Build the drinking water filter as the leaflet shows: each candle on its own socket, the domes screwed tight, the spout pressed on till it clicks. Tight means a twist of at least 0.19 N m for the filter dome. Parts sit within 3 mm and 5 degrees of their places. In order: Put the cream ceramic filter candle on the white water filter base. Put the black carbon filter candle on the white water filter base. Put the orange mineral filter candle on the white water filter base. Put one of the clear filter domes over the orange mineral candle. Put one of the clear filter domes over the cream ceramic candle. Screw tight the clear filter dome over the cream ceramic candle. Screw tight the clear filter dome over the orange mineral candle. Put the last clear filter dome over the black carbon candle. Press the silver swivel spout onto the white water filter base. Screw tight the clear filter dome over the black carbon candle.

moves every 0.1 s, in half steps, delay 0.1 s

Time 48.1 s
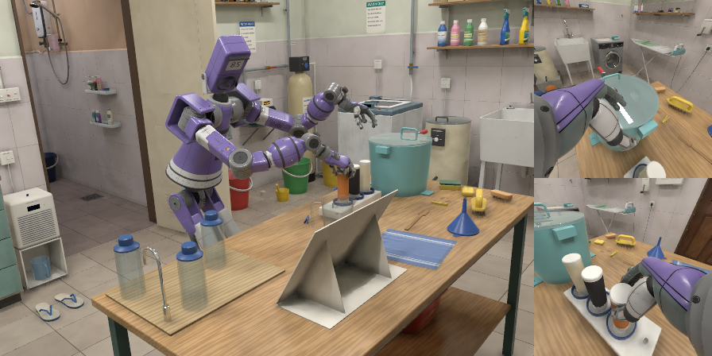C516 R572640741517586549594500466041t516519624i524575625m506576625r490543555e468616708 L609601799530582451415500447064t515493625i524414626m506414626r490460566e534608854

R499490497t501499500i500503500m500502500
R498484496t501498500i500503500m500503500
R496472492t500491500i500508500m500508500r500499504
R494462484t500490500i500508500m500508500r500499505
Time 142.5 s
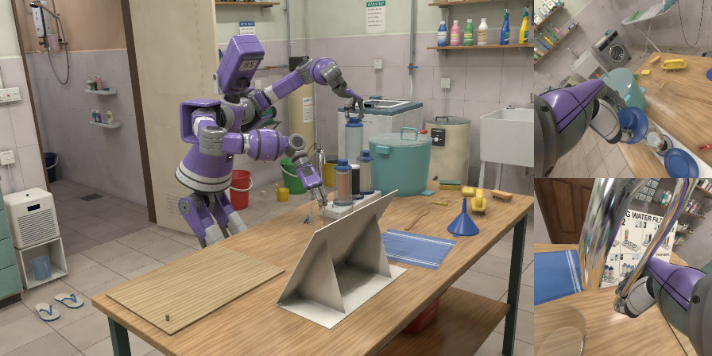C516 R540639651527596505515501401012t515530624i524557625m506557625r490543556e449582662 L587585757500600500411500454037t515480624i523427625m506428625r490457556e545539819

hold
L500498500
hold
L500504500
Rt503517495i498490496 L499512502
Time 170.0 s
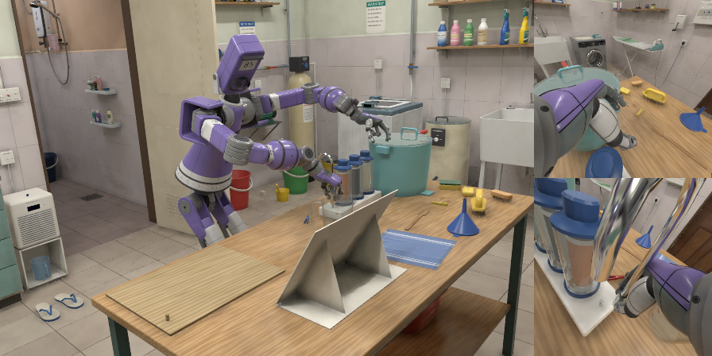C516 R558658719507597525596500474012t515531624i524557625m506557625r490543556e469593672 L617611768524582447409500459063t515492624i524414625m506414625r490459566e550567851

R507502536
R503506527498498499500
R503510517
R502514508498500499500
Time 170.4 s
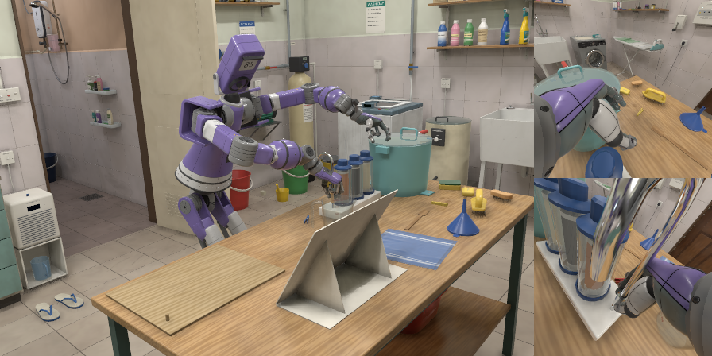C516 R560659725507597522597498476012t515531624i524557625m506557625r490543556e473595675 L617611768524582447409500459063t515492624i524414625m506414625r490459566e550567851

R502516501
R498514499t501516495
R498508499e503496499
Re503494499
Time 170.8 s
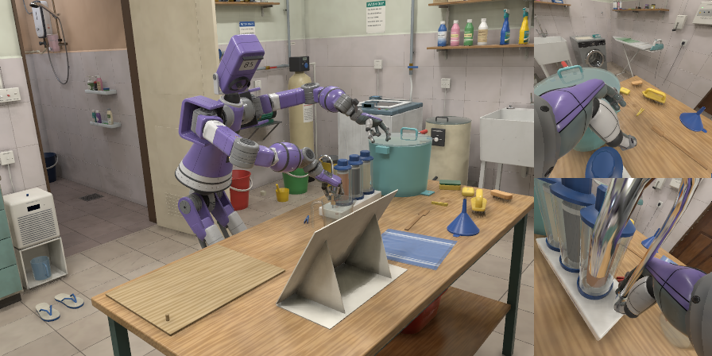C516 R560662726507597522597498476012t515530624i524557625m506557625r490543556e474598676 L617611768524582447409500459063t515492624i524414625m506414625r490459566e550567851

hold
hold
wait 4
R500502500
R500504500
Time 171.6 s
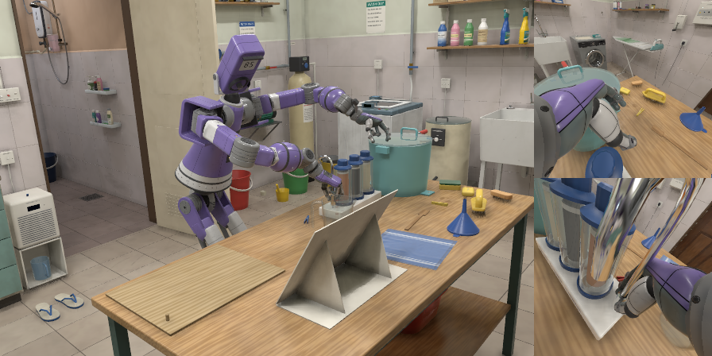C516 R560662726508597522597498476012t515531624i524557625m506557625r490543556e474597676 L617611768524582447409500459063t515492624i524414625m506414625r490459566e550567851

R500508500
R500512500
R499516502
R499516502
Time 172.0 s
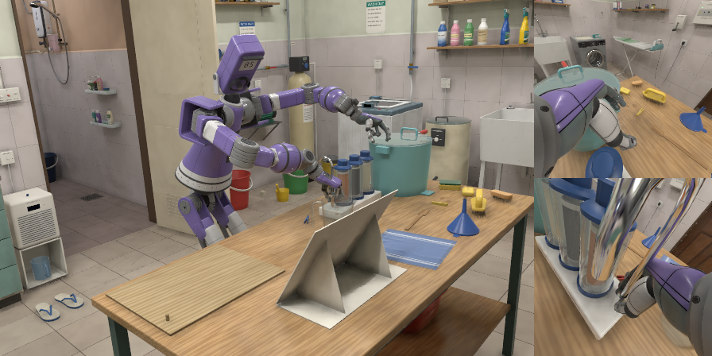C516 R560663726508597522597498476012t515530624i524557625m506557625r490543556e474598676 L617611768524582447409500459063t515492624i524414625m506414625r490459566e550567851

R500512500
R500508500
R500508500
hold
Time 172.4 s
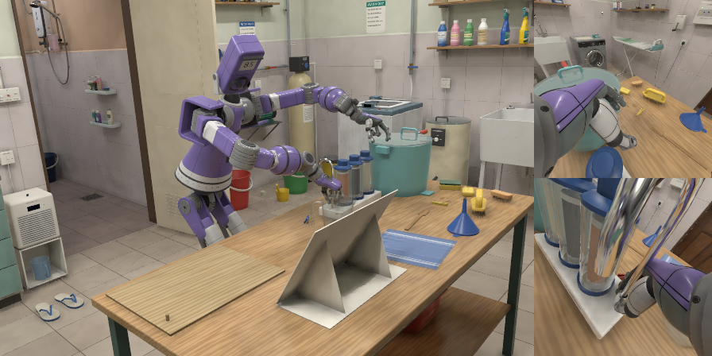C516 R560665726508597522597498476012t515531624i524557625m506557625r490543556e474599677 L617611768524582447409500459063t515492624i524414625m506414625r490459566e550567851

hold
R500504500
R500500500
R500498500
R500496500 L500500500
R500494500
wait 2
R500500500t500508498i499495498m500497499
R500502500t500501500i500500501m500499500
R500500500t500499500i500501500m500501500
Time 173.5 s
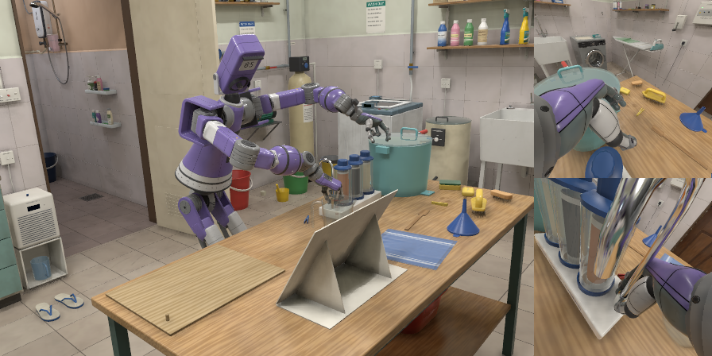C516 R560665726508597522597498476013t515530624i524558625m506557626r490543556e474599677 L617611768524582447409500459063t515492624i524414625m506414625r490459566e550567851

Rt500499500i500502500m500502500
R498500499t500498499i500502499m500503499
R496498495t500498500i500503500m500503500
R495494489t500492500i500510500m500511500r500498504
R494492484t500489500i500513500m500514500r500499505
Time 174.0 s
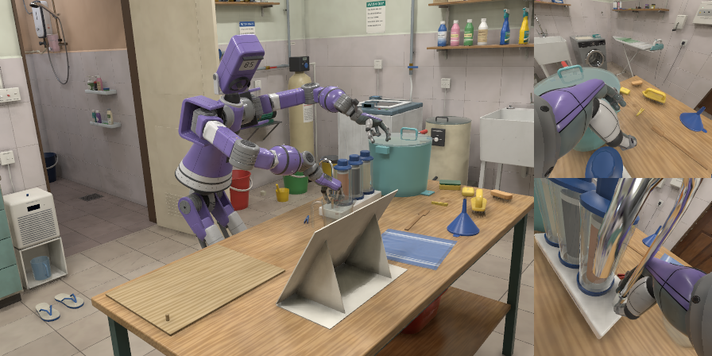C516 R559665725508597522597498476018t515527624i524561626m506560625r490543556e474599676 L617611768524582447409500459063t515492624i524414625m506414625r490459566e550567851

R493488475t500492500i499511499r500499505
R488482468t500498500r500499506
R485472458i500502500e474472477
R485464455502502501500t500499500i500502500m500502500r500499504e471468475
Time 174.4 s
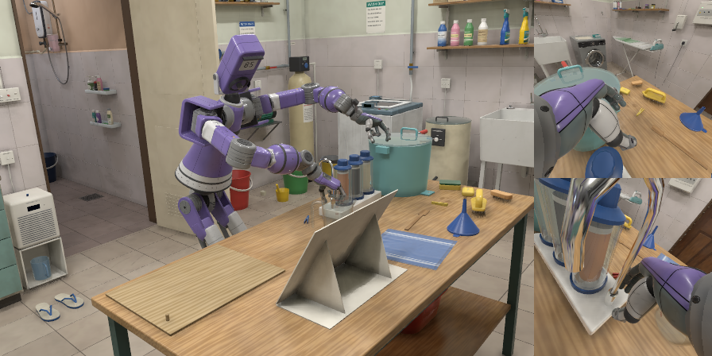C516 R558662720508597521597498476041t515518624i523574625m506574625r490541562e470597674 L617611768524582447409500459063t515492624i524414625m506414625r490459566e550568851

R487448459504504501500i500502500m500502500e470464477
R491430467508508498500t500498500i500502500m500503500e472462478
R498404472509510497500t500497500i500503500m500503500e473452479
R498392474513514499500e475450483
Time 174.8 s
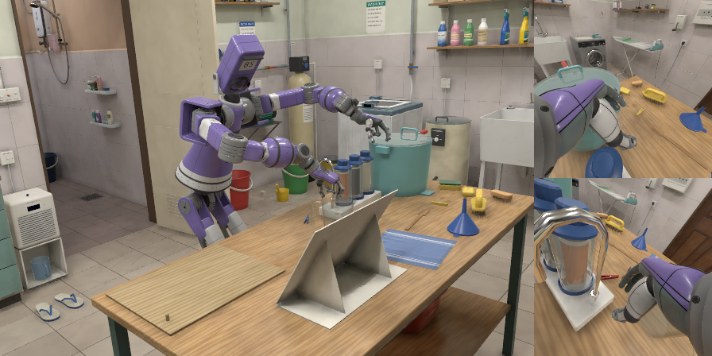C516 R555651712509597524596498473044t515517624i524576625m506576625r490540566e464589669 L617611768524582447409500459063t515492624i524414625m506414625r490459566e550567851

R500382478514514497500t500496500i500504500m500504500e476450486
R501376481515516496500i500502500m500502500e478450490 L499498502
R500378483515516496500t501496500i500504500m500504500e481452492 L499486509
R501378481513514495500t501498500i500502500m500502500e482452495 L499466516
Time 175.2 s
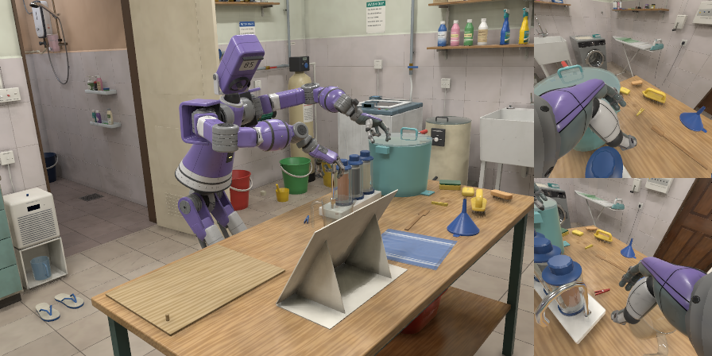C516 R555630708514594531593499464050t514514624i524579625m506580625r490540566e459579665 L617611768524582447409500459063t515492624i524414625m506414625r490459566e550568851

R500388483512512496500t500496500i500504500m500504500 L497450525
R500402486512512496500 L497434529
R500432490508510498500 L497446529
R501452491504506498500 L497456522
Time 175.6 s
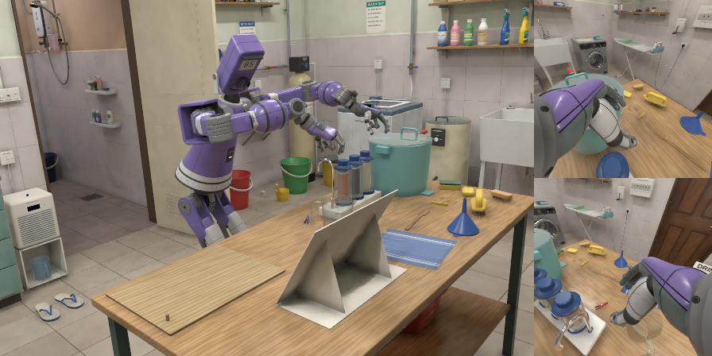C516 R555603704521589539588500453059t515510624i524583625m506584625r490540566e455571665 L616601773524582447409500459063t515492624i524414625m506414625r490459566e548565855

R501476496 L499478512
hold
hold
hold
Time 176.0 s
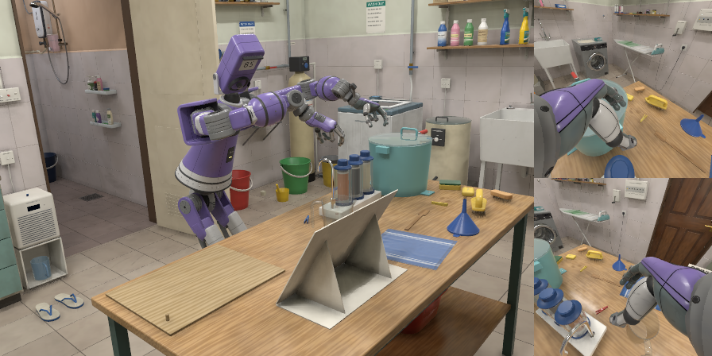C516 R555596703523589540587500451060t515509624i524584625m506584625r490540566e455569665 L616595776524582447409500459063t515492624i524414625m506414625r490459566e546563857

hold
hold
hold
L500500500
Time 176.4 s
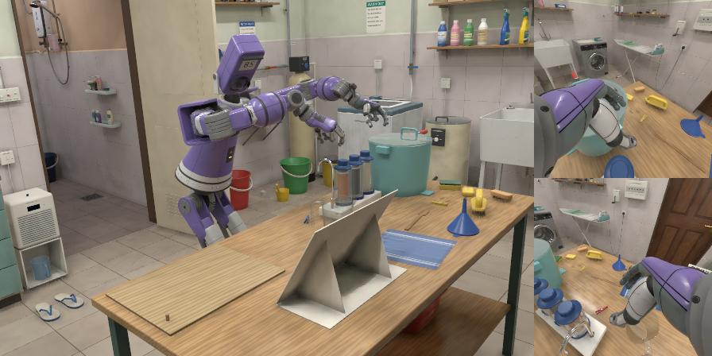C516 R555596703523589540587500451060t515509624i524584625m506584625r490540566e455569665 L616595775524582447409500459063t515492624i524414625m506414625r490459566e546563857

hold
hold
hold
hold
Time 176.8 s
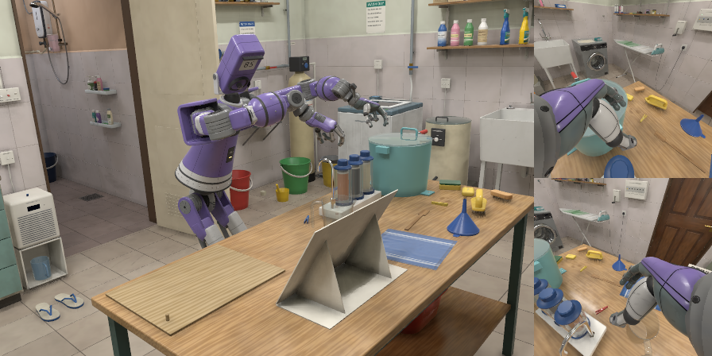C516 R555597703523589540587500451060t515509624i524584625m506584625r490540566e455569665 L616595775524582447409500459063t515492624i524414625m506414625r490459566e546563857

done
